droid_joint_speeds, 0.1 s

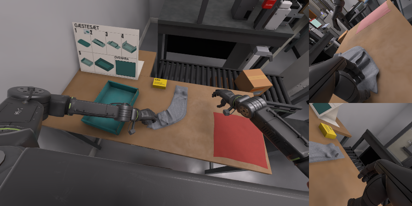R joints 16 54 -36 101 42 -35 14, 528 -266 893, 19 7 -98, 91 36 20, 47, tips 13 10 104, 18 69 105, 3 69 106, -11 69 102, -23 71 92. L joints 56 46 -107 108 23 -22 37, 386 74 817, 4 -8 -100, -49 87 -9, 24, tips 13 -21 104, 18 -58 105, 3 -58 105, -10 -58 102, -23 -60 91. Torso joints 819. Base. Head 8 59. Camera 121 9 1474, 51 8 -86, 14 -99 0

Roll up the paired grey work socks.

[0.01, 0.00, 0.00, -0.01, 0.00, 0.00, -0.01, 0.42, 0.000, 0.000, 0.000, 0.000, 0.000, 0.000, 0.000, 0.000, 0.000, 0.000, 0.000, 0.000, 0.000, 0.000, 0.000, -0.02, -0.01, 0.01, -0.04, -0.01, 0.02, 0.00, 0.71, 0.000, 0.000, 0.000, 0.000, 0.000, 0.000, 0.000, 0.000, 0.000, 0.000, 0.000, 0.000, 0.000, 0.000, 0.000, 0.000, 0.000, 0.000, 0.00, 0.00, 0.00]
